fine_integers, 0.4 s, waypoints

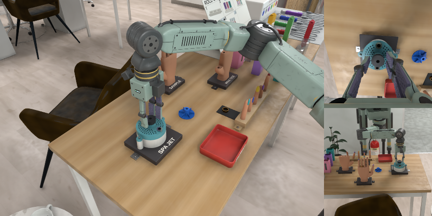R 737 56 106, 0 0 -100, -15 -99 0, 42. Base. Camera 462 513 579, 35 -69 -64, -90 -44 -3
73678,5638,10646,-31297,2374,18,4240,0,0,0

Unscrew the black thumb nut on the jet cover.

73676,5651,10675,-27225,15646,17,4243,-4,8,3
